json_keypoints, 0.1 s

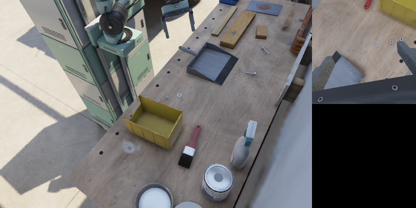R 551 -51 1214, 45 -38 -81, -66 -76 -1, 110. Camera 996 -774 1824, -41 44 -80, 82 56 -11
{"arm": {"points": [497.1, -5.9, 1311.1, 594.0, -2.2, 1215.1, 508.8, -100.4, 1213.3]}}

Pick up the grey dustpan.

{"arm": {"points": [483.0, 34.4, 1270.5, 572.9, 51.0, 1169.2, 470.4, -26.4, 1149.0]}}
